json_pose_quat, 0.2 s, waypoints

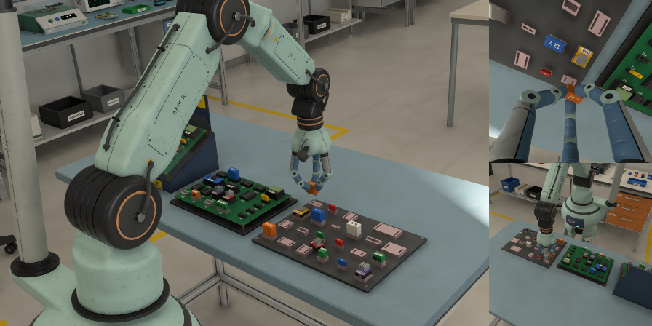R 532 35 63, 0 0 -100, 7 100 0, 13, tips 0 -14 146, 14 8 145, -12 7 146. Base. Camera -464 -789 740, 62 66 -43, 69 -71 -9
{"arm": {"position": [0.532, 0.035, 0.063], "rotation": [0.002, 0.034, 0.999, 0.000], "gripper": 0.013, "thumb": [0.000, -0.014, 0.146], "index": [0.014, 0.008, 0.145], "middle": [-0.012, 0.007, 0.146]}, "base": [0.000, 0.000, 0.000]}

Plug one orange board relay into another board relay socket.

{"arm": {"position": [0.526, 0.085, 0.103], "rotation": [0.004, 0.296, 0.955, -0.002], "gripper": 0.000, "thumb": [0.000, 0.000, 0.138], "index": [-0.005, -0.003, 0.134], "middle": [0.006, -0.004, 0.134]}}
